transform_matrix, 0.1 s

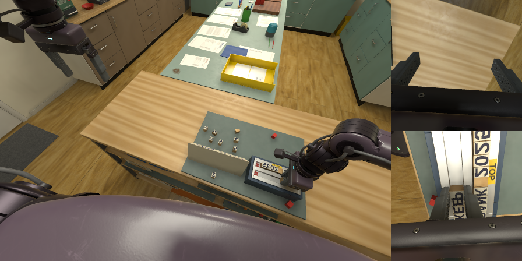R 338 -284 103, 0 0 -100, 98 -18 0, 21. L 433 398 397, 0 0 -100, 0 100 0, 110. Base. Camera 124 13 661, 55 10 -83, 19 -98 0
right matrix: 0.184 0.983 -0.002 0.338 0.983 -0.184 0.003 -0.284 0.002 -0.003 -1.000 0.103; gripper: 0.021
left matrix: -1.000 0.001 -0.002 0.433 0.001 1.000 -0.001 0.398 0.002 -0.001 -1.000 0.397; gripper: 0.110
base: 0.000 0.000 0.000

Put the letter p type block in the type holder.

right matrix: 0.186 0.982 -0.001 0.338 0.982 -0.186 0.004 -0.283 0.004 -0.002 -1.000 0.098; gripper: 0.012
left matrix: -1.000 0.001 -0.001 0.433 0.001 1.000 -0.001 0.397 0.001 -0.001 -1.000 0.397
